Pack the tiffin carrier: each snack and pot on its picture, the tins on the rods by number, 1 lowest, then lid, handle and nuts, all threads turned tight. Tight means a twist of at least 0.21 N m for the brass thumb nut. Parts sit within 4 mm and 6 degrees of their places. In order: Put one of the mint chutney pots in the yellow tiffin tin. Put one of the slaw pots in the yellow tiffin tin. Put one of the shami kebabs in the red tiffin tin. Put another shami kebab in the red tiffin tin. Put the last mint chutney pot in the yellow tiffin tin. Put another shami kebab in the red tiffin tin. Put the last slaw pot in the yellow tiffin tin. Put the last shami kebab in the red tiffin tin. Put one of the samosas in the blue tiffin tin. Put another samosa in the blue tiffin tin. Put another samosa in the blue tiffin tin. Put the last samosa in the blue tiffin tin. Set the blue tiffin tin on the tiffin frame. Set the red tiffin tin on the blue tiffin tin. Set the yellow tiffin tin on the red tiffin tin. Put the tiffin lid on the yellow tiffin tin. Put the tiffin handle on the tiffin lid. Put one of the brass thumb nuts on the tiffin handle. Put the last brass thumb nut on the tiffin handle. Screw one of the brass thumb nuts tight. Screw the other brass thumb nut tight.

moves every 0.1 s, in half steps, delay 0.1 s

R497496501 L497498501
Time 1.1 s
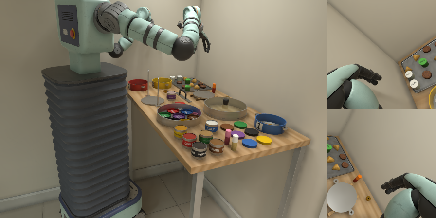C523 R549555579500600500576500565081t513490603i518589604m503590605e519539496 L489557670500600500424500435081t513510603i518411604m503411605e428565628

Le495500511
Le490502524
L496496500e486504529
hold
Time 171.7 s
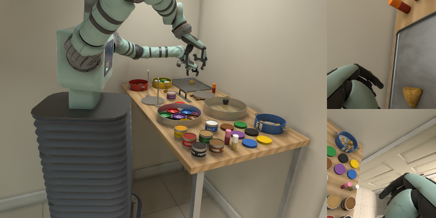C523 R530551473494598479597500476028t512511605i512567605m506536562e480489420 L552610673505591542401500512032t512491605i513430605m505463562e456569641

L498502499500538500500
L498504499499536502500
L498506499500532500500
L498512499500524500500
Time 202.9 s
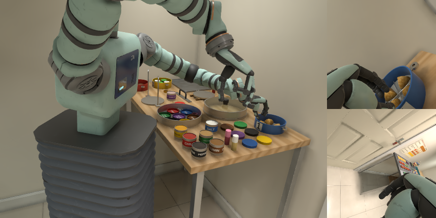C523 R543551387489598482587500450028t512511605i512567605m506536562e481489350 L609609498531594515414534461019t513476605i520445605m505444605e535576546

Lt500496499i500504499m500504499
Lt500499500i500501500m500501500
Lt500499500i500501500m500501500
Lt500496499i500502500m500502500
Lt500498500i500501500m500502500
Lt500497499i500501499
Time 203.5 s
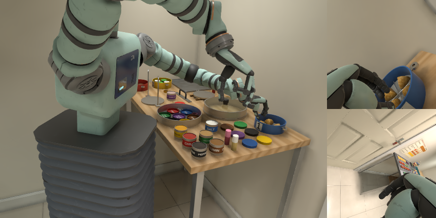C523 R543551387489598482587500450028t512511605i512567605m506536562e481489350 L609609498531594515414534461013t513474604i520448605m505447605e535576546

L498498499t500502500i500499500
Lt500501500
L497498501t500501501i500500501
L497498501
hold
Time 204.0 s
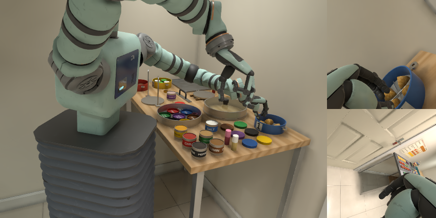C523 R543551387489598482587500450028t512511605i512567605m506536562e481489350 L609609498531594515414534461012t513473604i520448606m505448605e535576546

L498500499498500499500
hold
L497500501
L497500501
hold
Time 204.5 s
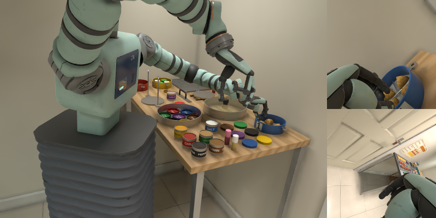C523 R543551387489598482587500450028t512511605i512567605m506536562e481489350 L609610498531594514415534461012t513473605i520449606m505448605e535577546

L498500499
hold
hold
L497498501
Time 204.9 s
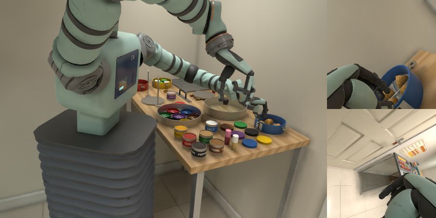C523 R543551387489598482587500450028t512511605i512567605m506536562e481489350 L609610498531594514415534461012t513473605i520449606m505448605e535577546

hold
hold
L498498499
hold
hold
